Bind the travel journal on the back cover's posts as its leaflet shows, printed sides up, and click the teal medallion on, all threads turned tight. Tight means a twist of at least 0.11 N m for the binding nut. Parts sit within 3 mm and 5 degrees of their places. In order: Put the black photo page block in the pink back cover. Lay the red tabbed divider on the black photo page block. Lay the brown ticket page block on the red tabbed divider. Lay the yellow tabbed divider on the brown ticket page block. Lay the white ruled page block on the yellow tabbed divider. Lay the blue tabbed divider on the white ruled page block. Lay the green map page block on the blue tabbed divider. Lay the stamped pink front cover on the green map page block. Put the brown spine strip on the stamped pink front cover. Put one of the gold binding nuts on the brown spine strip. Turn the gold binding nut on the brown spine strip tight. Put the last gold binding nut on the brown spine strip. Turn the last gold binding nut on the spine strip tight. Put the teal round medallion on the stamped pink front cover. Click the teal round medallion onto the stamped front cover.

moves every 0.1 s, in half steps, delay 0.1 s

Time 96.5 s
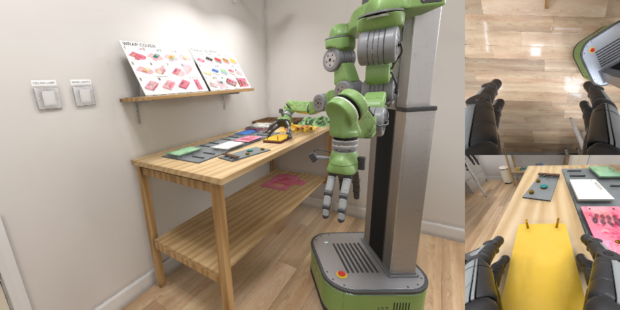C514 R564570626452557434419500559124t518430647i518570647m482567647r482433647e625526597 L568579403500600500562500578126t518574647i518426647m482426647r482574647e614534462

hold
R502496501
R502490501
R500482500
R499472497
R487464494
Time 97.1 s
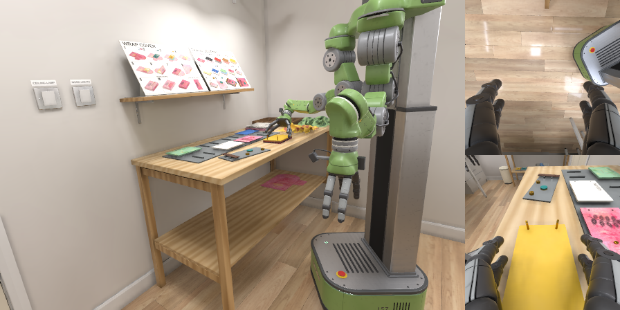C514 R564568626452558434419500559124t518430647i518570647m482570647r482430647e625524597 L568579403500600500562500578126t518574647i518426647m482426647r482574647e614534462

R474462490501500498500
R459472483509500492500
R445484476519500485500
R425492466525502481500
R408494460529502480500
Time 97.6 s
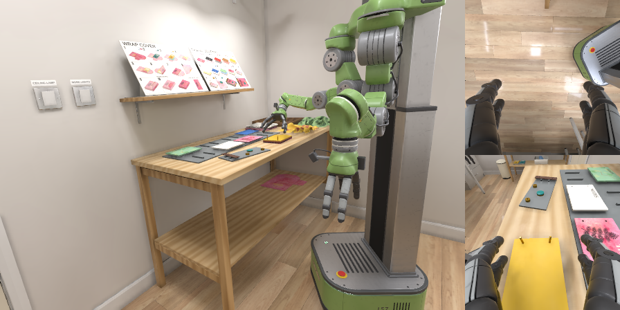C514 R555561622456565438419501559124t518430647i518570647m482570647r482430647e622522595 L568579403500600500562500578126t518574647i518426647m482426647r482574647e614534462

R400496458529502480500
R398498457529502480500
R398498457529502482500
R398496457529502482500
R398496457529504480500
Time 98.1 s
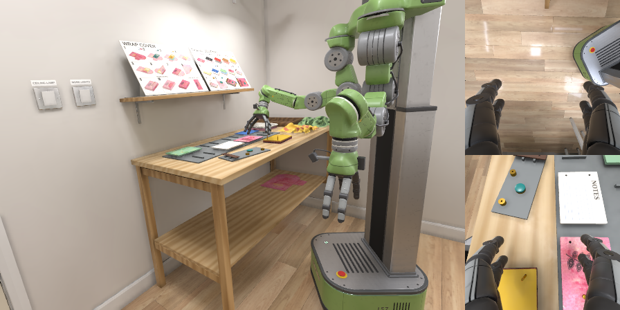C514 R529561611471586458420501559124t518430647i518570647m482570647r482430647e609522594 L568579403500600500562500578126t518574647i518426647m482426647r482574647e614534462

R398498457529504480500
R399498456529502480500
R401496456529502482500
R406496460528502484500
R417498465526502485500
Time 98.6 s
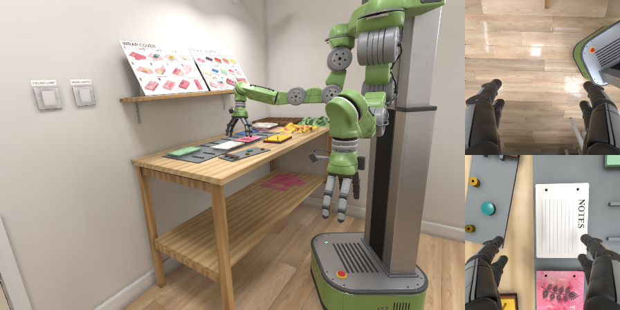C514 R502562601489598483421502561124t518430647i518570647m482570647r482430647e582513591 L568579403500600500562500578126t518574647i518426647m482426647r482574647e614534462

R434496471520502490500
R452496479515500492500
R472498489510500495500
R485498495
R496498499502500501500
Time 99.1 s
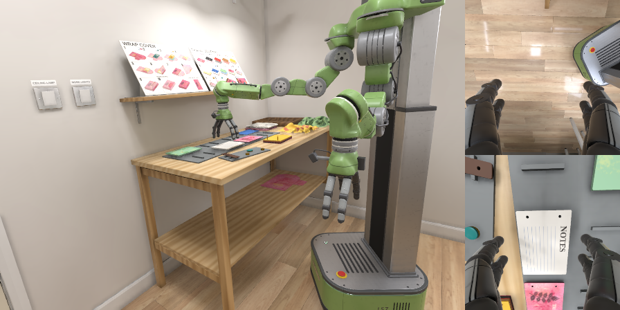C514 R486562594500600499421501562124t518430647i518570647m482570647r482430647e562500585 L568579403500600500562500578126t518574647i518426647m482426647r482574647e615534462

hold
hold
hold
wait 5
R503500503
hold
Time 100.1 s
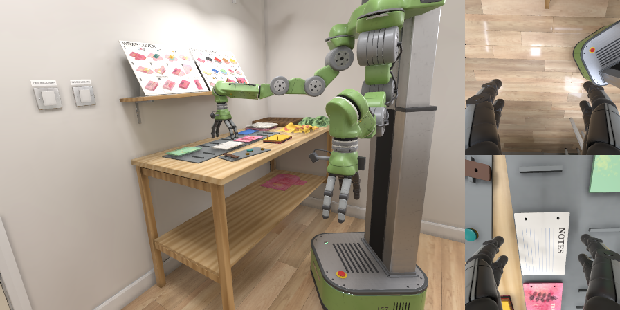C514 R485561594500600500421500562124t518430647i518570647m482570647r482430647e561499585 L568579403500600500562500578126t518574647i518426647m482426647r482574647e615534462

hold
hold
R502506501
R502516501
R504526501
R503536503
